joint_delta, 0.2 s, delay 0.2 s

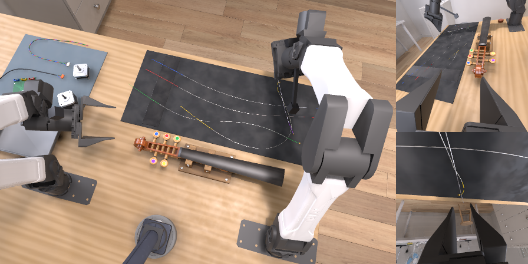R joints 8 28 92 31 83 -15, 522 -229 33, 46 19 -87, -40 91 -2, 31. L joints -21 -16 158 42 20 62, 233 181 105, 31 -88 -35, -91 -18 -37, 75. Camera 45 -99 758, 32 9 -94, 25 -97 0

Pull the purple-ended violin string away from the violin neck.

R507531484499507528491
